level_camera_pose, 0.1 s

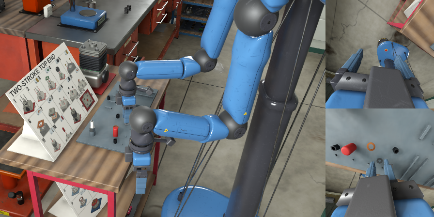R -72 933 1225, 0 100 0, -26 0 96, 27. L -3 835 799, 0 100 0, -13 0 99, 94. Base. Camera 1775, 5 58 81, 100 -8 0
R482733556500600500474500596027 L499709450500600500487500599094 B500500500

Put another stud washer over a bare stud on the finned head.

R482738556
